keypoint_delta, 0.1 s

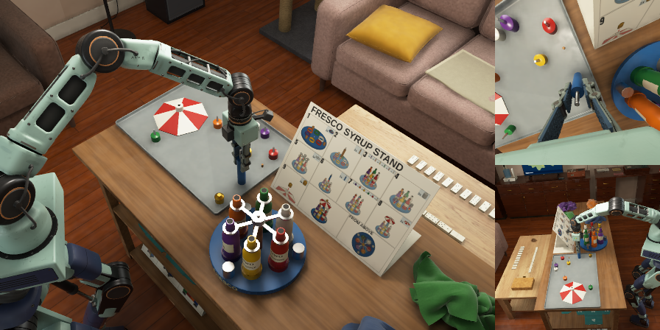R -27 1085 941, 0 100 0, 55 0 -84, 24. Base. Camera 1184, -1 76 65, 100 1 0

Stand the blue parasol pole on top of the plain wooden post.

R500494500513501480487501520
